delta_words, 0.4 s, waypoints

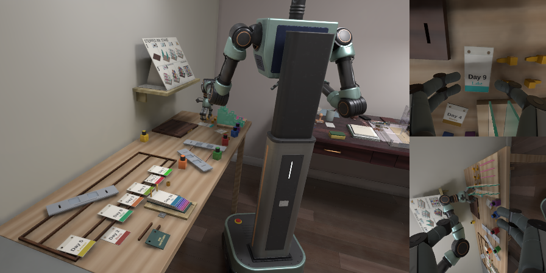R 449 364 1580, -83 50 26, 44 86 -25, 67, tips 0 -43 142, 12 41 143, -12 41 143. L 41 573 1676, 0 100 -1, 43 1 90, 56, tips 0 37 136, 12 -36 136, -12 -36 136. Base. Camera 615, 2 39 92, 100 -5 0

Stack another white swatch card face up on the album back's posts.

R right 0 tipaway 0 close 1t500500500i500500499m500500500 L right 1 down 13 near 1 tipaway 1 close 1t500500500i500500500m500500500
